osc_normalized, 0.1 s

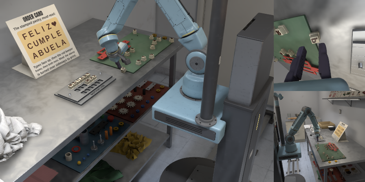R 442 81 904, -2 -40 -92, 6 92 -40, 27. Base. Camera -457 1304 1739, 46 -70 -55, -84 -54 -1

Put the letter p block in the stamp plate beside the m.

[-0.003, -0.001, -0.011, 0.000, 0.000, 0.000, 0.25, 0.000, 0.000, 0.000]
